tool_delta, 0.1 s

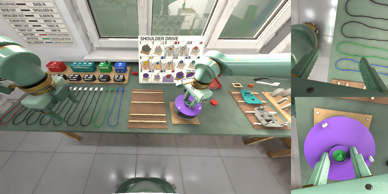R 217 395 284, 1 100 -1, -32 1 95, 39. L -298 323 198, 0 100 0, 9 0 100, 77. Base. Head 0 51. Camera 495, 0 78 63, 100 0 0

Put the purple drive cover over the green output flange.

R500499501500500500514 L500500500 B500500500
